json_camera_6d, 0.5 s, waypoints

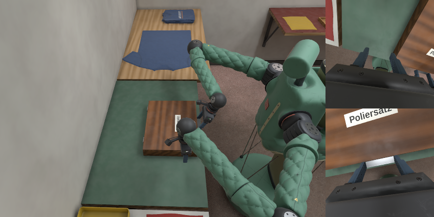R 228 87 1493, -41 63 66, 5 -70 71, 80. L 109 230 1207, 3 71 71, -5 -71 71, 60. Base. Camera 1189, -3 -71 -70
{"right": {"position": [0.228, 0.087, 1.493], "rotation": [-0.909, -0.323, -0.263, 0.046, -0.705, 0.708], "gripper": 0.080}, "left": {"position": [0.109, 0.230, 1.207], "rotation": [-0.998, 0.053, -0.015, -0.048, -0.706, 0.707], "gripper": 0.060}, "base": [0.000, 0.000, 0.000]}

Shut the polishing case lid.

{"right": {"position": [0.230, 0.092, 1.498], "rotation": [-0.918, -0.308, -0.248, 0.045, -0.705, 0.707], "gripper": 0.070}, "left": {"position": [0.109, 0.230, 1.207], "rotation": [-0.999, 0.053, -0.015, -0.048, -0.706, 0.706], "gripper": 0.060}, "base": [0.000, 0.000, -0.001]}
